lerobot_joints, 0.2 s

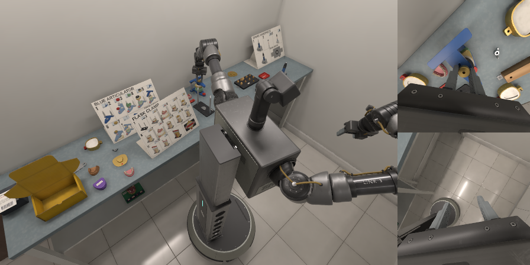R joints 122 34 -96 112 -68 18 -59, 519 -135 354, 23 34 -91, 82 -57 0, 62. L joints -28 113 -59 64 -2 47 -26, 193 860 119, 0 0 -100, 80 -60 0, 25. Torso joints 777. Base. Camera -388 -414 1102, 27 59 -76, 91 -41 0
{"right_j1.pos": 122.0, "right_j2.pos": 34.1, "right_j3.pos": -95.8, "right_j4.pos": 112.4, "right_j5.pos": -68.1, "right_j6.pos": 18.3, "right_j7.pos": -59.0, "right_grip.pos": 56, "left_j1.pos": -27.6, "left_j2.pos": 113.4, "left_j3.pos": -59.1, "left_j4.pos": 63.7, "left_j5.pos": -1.8, "left_j6.pos": 46.7, "left_j7.pos": -26.4, "left_grip.pos": 22, "t1.pos": 777.4, "forward.pos": 0.0, "left.pos": 0.0, "turn_left.pos": 0.0}

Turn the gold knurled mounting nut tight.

{"right_j1.pos": 122.0, "right_j2.pos": 34.1, "right_j3.pos": -95.8, "right_j4.pos": 112.3, "right_j5.pos": -68.1, "right_j6.pos": 18.3, "right_j7.pos": -59.0, "right_grip.pos": 56, "left_j1.pos": -33.1, "left_j2.pos": 114.3, "left_j3.pos": -61.6, "left_j4.pos": 62.9, "left_j5.pos": 9.8, "left_j6.pos": 46.8, "left_j7.pos": -48.4, "left_grip.pos": 0, "t1.pos": 777.5, "forward.pos": 0.1, "left.pos": 0.0, "turn_left.pos": 0.0}
